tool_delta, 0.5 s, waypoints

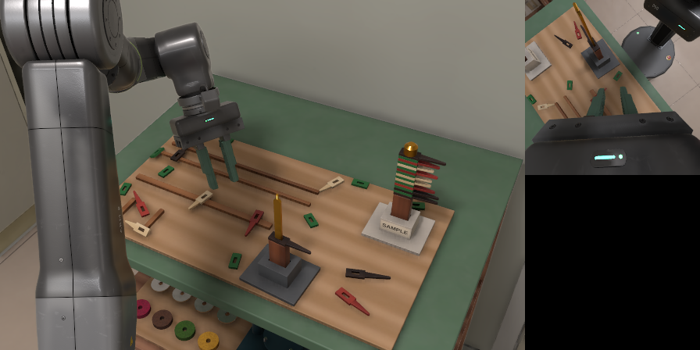R -98 677 764, 22 88 -42, -89 0 -46, 28. Base. Camera 1655, -3 66 75, 100 4 0

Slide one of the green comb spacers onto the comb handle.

R358524478461500573500 B500500500
